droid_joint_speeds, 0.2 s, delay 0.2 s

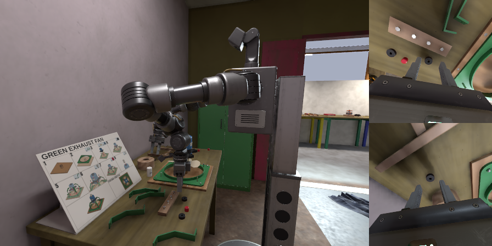R joints 81 7 -120 38 -49 28 53, 685 -155 59, 5 28 -96, -98 17 -1, 45. L joints 84 36 -124 134 -64 -29 19, 323 255 66, 1 0 -100, 27 -96 0, 46. Torso joints 789. Base. Camera 50 949 459, 34 -93 -14, -94 -34 0

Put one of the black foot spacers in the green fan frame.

[0.00, 0.01, 0.01, 0.02, 0.00, -0.01, 0.00, 0.59, -0.01, 0.00, -0.01, 0.01, 0.00, -0.02, 0.01, 0.58, 0.000, 0.000, 0.000, 0.00]
